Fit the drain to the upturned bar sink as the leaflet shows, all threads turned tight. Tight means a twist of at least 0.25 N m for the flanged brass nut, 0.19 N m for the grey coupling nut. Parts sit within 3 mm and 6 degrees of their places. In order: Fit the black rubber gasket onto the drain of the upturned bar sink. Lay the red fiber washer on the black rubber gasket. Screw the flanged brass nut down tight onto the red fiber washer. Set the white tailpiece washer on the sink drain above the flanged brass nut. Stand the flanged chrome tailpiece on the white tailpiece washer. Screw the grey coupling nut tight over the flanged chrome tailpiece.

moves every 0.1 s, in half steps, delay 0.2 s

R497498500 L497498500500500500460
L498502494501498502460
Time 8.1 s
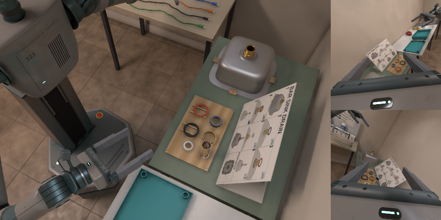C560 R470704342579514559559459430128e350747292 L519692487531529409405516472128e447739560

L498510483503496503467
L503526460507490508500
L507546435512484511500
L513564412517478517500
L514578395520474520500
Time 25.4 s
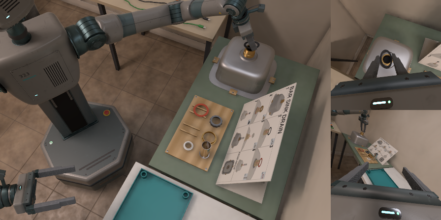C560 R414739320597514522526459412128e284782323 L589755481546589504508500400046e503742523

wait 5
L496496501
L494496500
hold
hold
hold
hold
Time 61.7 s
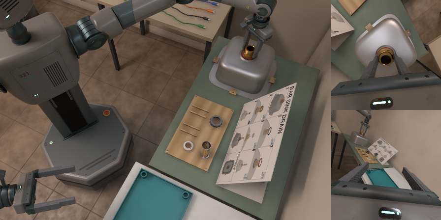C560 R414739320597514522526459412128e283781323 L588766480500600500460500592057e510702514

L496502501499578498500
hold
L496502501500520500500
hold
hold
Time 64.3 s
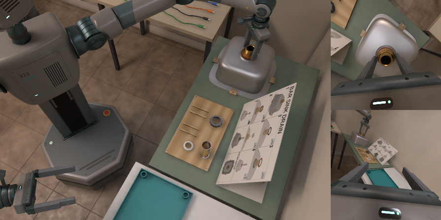C560 R414739320597514522526459412128e283781323 L588766480500600500454500589070e510703514

L496498501500346500500
L496498501500346500500
L496496501500348500500
L496496501499348498500
L496496501499348498500
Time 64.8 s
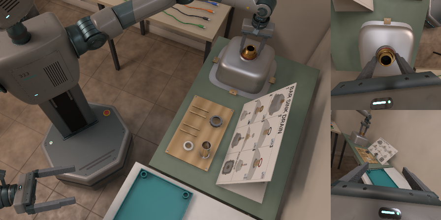C560 R414739320597514522526459412128e283781323 L588766480500600500400500507070e510702514

L496496501499346498500
L496498501500346500500
L497496500500346500500e502492493
L496498501500346500500
L496498501500348500500
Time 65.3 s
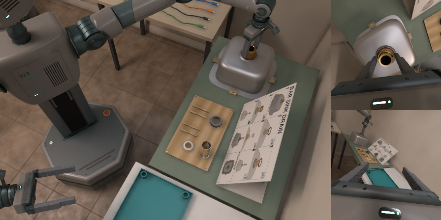C560 R414739320597514522526459412128e283781323 L588766480500600500441500419070e509700514

L496498501500348500500
L496496501500348500500
L496496501499346498500
L496496501499346498500
L496496501499346498500
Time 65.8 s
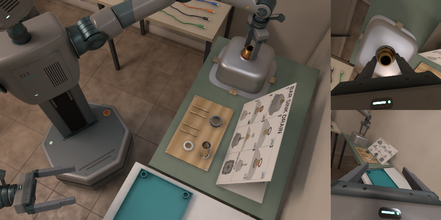C560 R414739320597514522526459412128e283781323 L588766480500600500537500407070e509698514

L496496501498348501500e501486492
L496496501498348501500
L496498501498348501500
L496496501500346500500e502488493
L496496501500356500500
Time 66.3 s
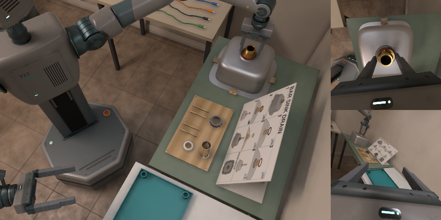C560 R414739320597514522526459412128e284782323 L588766480500600500598500482070e509696513

L496498501500372500500
L496498501500404500500
L497498503500442500500
L496496501
L496496501500490500477
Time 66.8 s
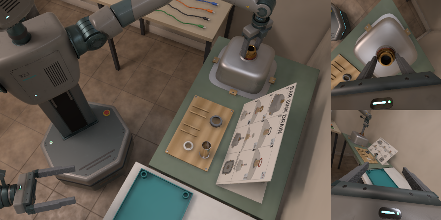C560 R414739320597514522526459412128e283781323 L588766480500600500578500562070e509694513

hold
hold
hold
hold
hold
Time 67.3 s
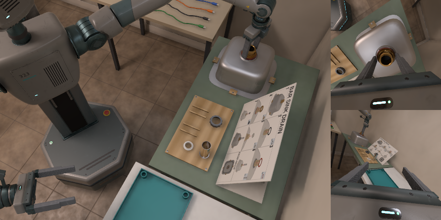C560 R414739320597514522526459412128e283782323 L588766480500600500573500568057e509693512

hold
L496496501
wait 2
L496496501500530500500
L496496501500560500500
L496496501500598500500
L496496501500622500500
L496496501500638500500
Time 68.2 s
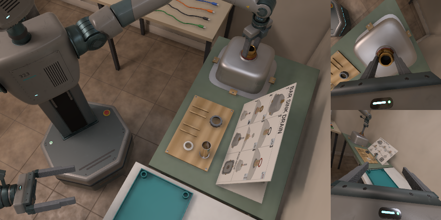C560 R414739320597514522526459412128e283782323 L588766480500600500587500549057e509694513

L496496501500646500500e504520502
L496496501500648500500
L496496501500650500500
L497496500500650500500
L497496500500650500500
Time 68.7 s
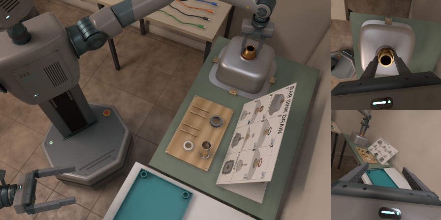C560 R414739320597514522526459412128e283781323 L588766480500600500591500459057e509697514

L497496500500650500500
L496496501500648500500
L496496501502648499500
L496496501502650499500e501512502
L497496500502650499500
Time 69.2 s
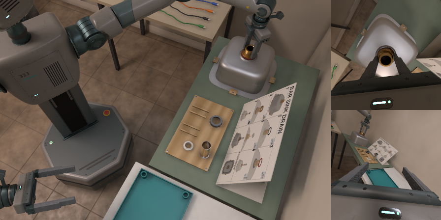C560 R414739320597514522526459412128e283781323 L588767480500600500516500401057e509699514

L497496500502650499500
L497496500500650497500
L497496500500650497500
L497496500500650497500
L497496500502650499500e503510497
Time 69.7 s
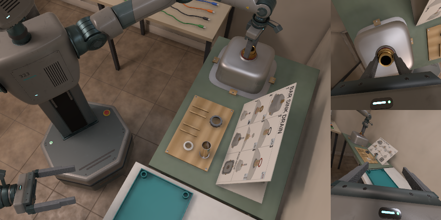C560 R414739320597514522526459412128e284782323 L588767480500600500426500433057e509701514

L497496500502650499500
L497496500500650497500
L497496500499650498500
L497496500499650498500
L497496500499650498500
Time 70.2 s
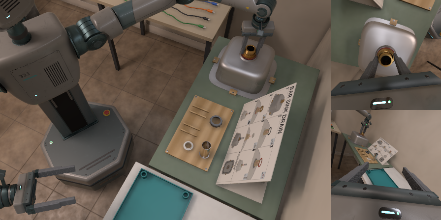C560 R414739320597514522526459412128e283782323 L588767480500600500403499525057e510703514

L497496500499650498500
L497496500499650498500
L497496500499646498500
L497496500499634498500
L497496500499614498500
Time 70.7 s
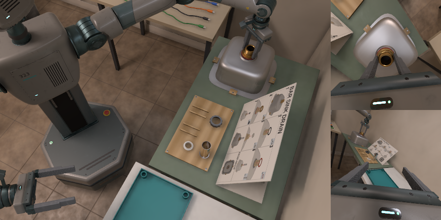C560 R414739320597514522526459412128e283782323 L588767480500600500468499595057e510702514

L497496500499578498500
L497496500499544498500
hold
hold
hold
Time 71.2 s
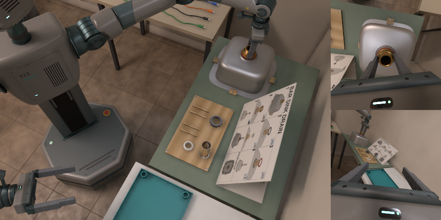C560 R414739320597514522526459412128e283782323 L588767480500600500519500598057e510703514

hold
L496496501499500498513
hold
hold
L496498501
L496498501500498500500e500500497
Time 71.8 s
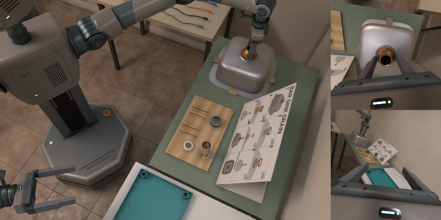C560 R414739320597514522526459412128e283782323 L588767480500600500520500598070e510703515

L496498501500484500500e500500497
L496496501500464500500
L496496501500428500500
L496496501500394500500e500494497
L496498501500368500500
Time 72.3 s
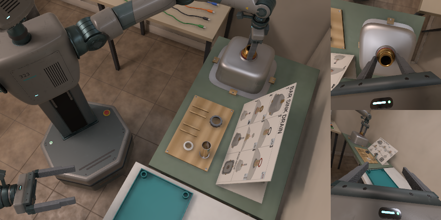C560 R414739320597514522526459412128e284782323 L588767480500600500510500600070e510703515

L496498501498354501500
L496498501498348501500e502498496
L496496501500348500500
L496496501500348500500
L497496503500348500500
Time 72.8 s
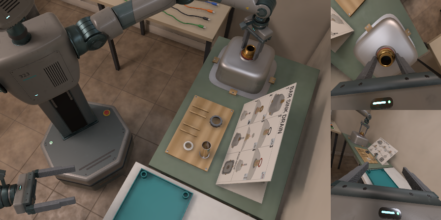C560 R414739320597514522526459412128e283782323 L588767480500600500437500578070e510703514

L496496501499346498500
L497496503499346498500
L497496500499346498500
L496498501500348500500e502494496
L497496500500348500500
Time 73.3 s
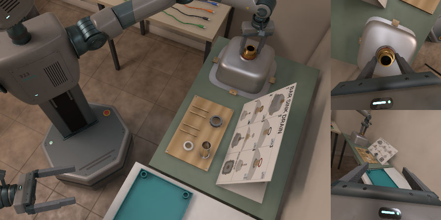C560 R414739320597514522526459412128e283782323 L588767480500600500402500478070e509702514

L496498501500348500500
L496498501500346500500
L496496501499346498500
L496496501499346498500
L496496501499348498500e502496499
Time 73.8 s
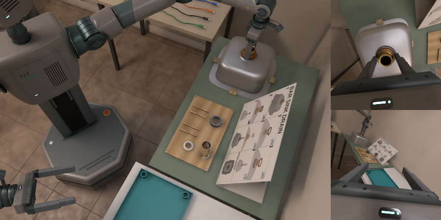C560 R414739320597514522526459412128e283781323 L588767480500600500467500406070e509700514

L496496501498348501500
L496496501498348501500
L496498501500348500500
L496496501500346500500
L496496501500346500500
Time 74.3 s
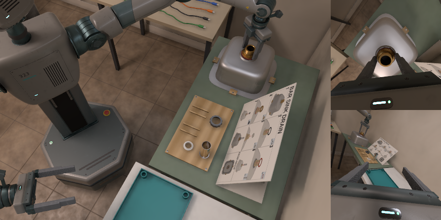C560 R414739320597514522526459412128e283781323 L588767480500600500562500422070e509698514

L496496501500346500500e499486493
L496498501500348500500
L496498501500350500500
L496496501500364500500
L496496501498384501500
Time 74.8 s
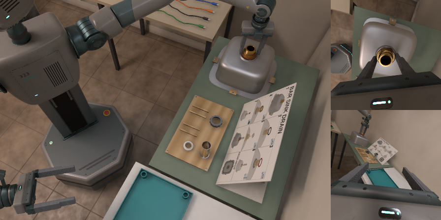C560 R414739320597514522526459412128e284782323 L588767480500600500599500511070e509695513

L496496501500420500500
Le500498497
hold
L496498501499494498477
hold
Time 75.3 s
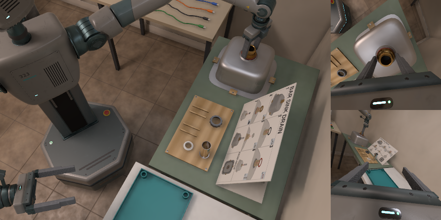C560 R414739320597514522526459412128e283782323 L588767480500600500574500567070e509694512

hold
hold
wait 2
L496496501500528500500
L496496501500560500500
L496496501500598500500
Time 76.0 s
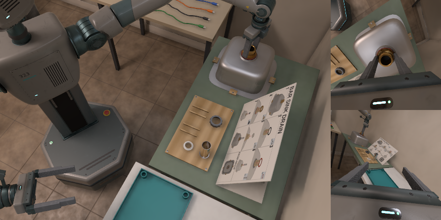C560 R414739320597514522526459412128e283782323 L588767480500600500573500568059e509694513

L496496501500622500500
L496496501500638500500
L496496501500646500500e504518499
L496496501502648499500
L496496501502650499500
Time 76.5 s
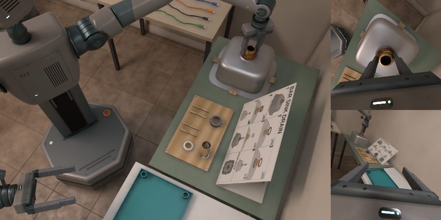C560 R414739320597514522526459412128e283782323 L588767480500600500600500507059e509696513

L496496501502650499500
L497496500502650499500
L497496500502650499500
L497496500500650500500e503514497
L497496500500650500500
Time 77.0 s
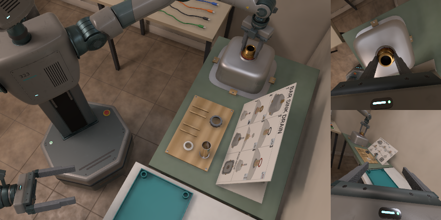C560 R414739320597514522526459412128e284782323 L588767480500600500561500420059e509699514

L497496500502650499500
L497496500502650499500
L497496500500650497500
L497496500500650497500
L497496500500650497500
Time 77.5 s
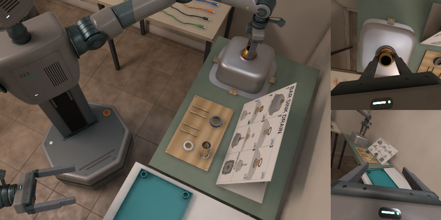C560 R414739320597514522526459412128e283781323 L588767480500600500467500406059e510701514

L497496500500650497500
L497496500502644499500
L497496500500620497500
L497496500500592497500e504508499
L497496500500568497500
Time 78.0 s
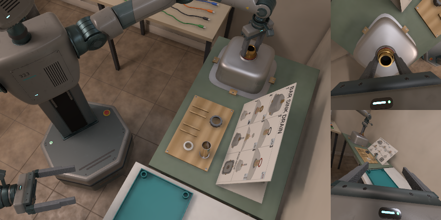C560 R414739320597514522526459412128e283782323 L588767481500600500403500475059e510702514

L497496500499556498500
L497496500499552498500
L497496500499556498500
L497496500500580497500
L497496500500606497500
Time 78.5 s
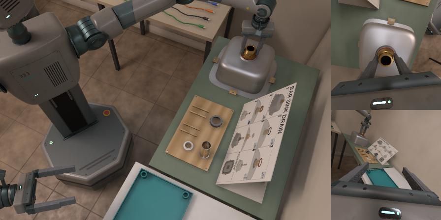C560 R414739320597514522526459412128e283781323 L588767480499600500402499520059e510702514

L497496500500630497500
L497496500499642498500
L497496500499648498500e502508499
L497496500499646498500
L497496500499634498500
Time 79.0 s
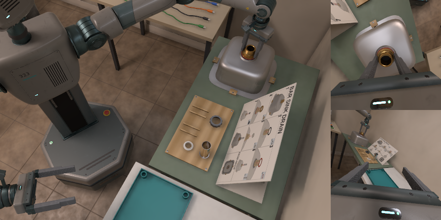C560 R414739320597514522526459412128e283781323 L588767480500600500442499581059e510703514

L497496500499614498500
L497496500499578498500
L496496501499544498500
hold
hold
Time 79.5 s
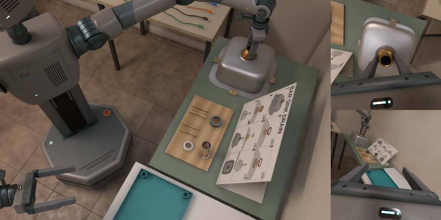C560 R414739320597514522526459412128e283782323 L588767480500600500515500599059e510704514

hold
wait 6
L496496501500500500511
hold
hold
hold
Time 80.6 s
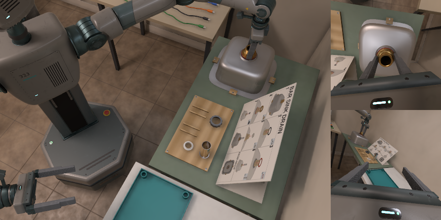C560 R414739320597514522526459412128e283782323 L588767480500600500520500598059e510704515

hold
hold
L494496502
hold
L496496501500492500500
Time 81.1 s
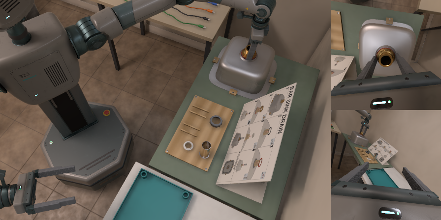C560 R414739320597514522526459412128e284782323 L588767480500600500520500598070e510704514

L496496501499478498500
L496496501499448498500
L496498501499408498500
L496498501498376501500
L496496501498356501500e503496495
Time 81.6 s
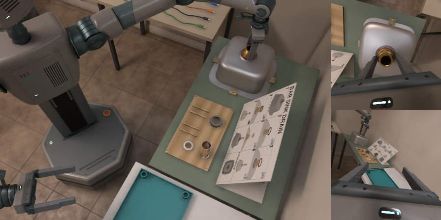C560 R414739320597514522526459412128e284782323 L588767481500600500498500600070e510704515

L496496501498350501500
L496498501500346500500
L496498501500346500500
L496496501500344500500
L496496501500346500500
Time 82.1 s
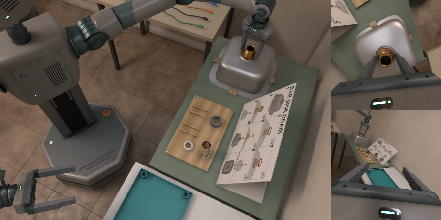C560 R414739320597514522526459412128e283781323 L588767480500600500416500555070e510704515

L496496501499344498500
L496496501500346500500e499500498
L496496501499344498500
L496498501500346500500
L496498501500344500500
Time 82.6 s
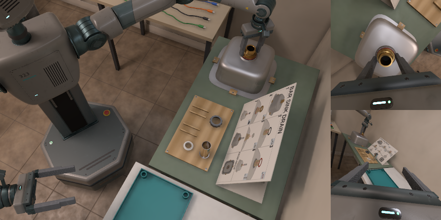C560 R414739320597514522526459412128e283782323 L588767480500600500410500457070e510703515

L496496501500346500500
L496496501499344498500
L496496501499346498500
L496496501499344498500
L496496501498344501500
